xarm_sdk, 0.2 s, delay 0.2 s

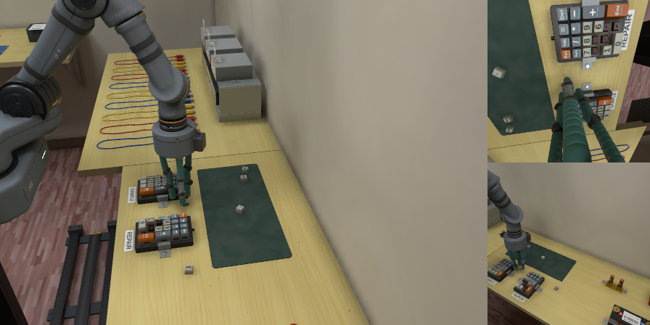R 473 46 35, -1 -1 -100, -79 -61 1, 29. Base. Camera 486 -831 687, 14 83 -54, 98 -17 -1
arm.set_servo_cartesian([472.6, 45.7, 35.2, 179.3, 0.0, -52.2])
arm.set_gripper_position(192)
base.move(0.0, 0.0, 0.0)

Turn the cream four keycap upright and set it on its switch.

arm.set_servo_cartesian([480.5, 54.4, 30.8, 179.8, 0.0, -51.6])
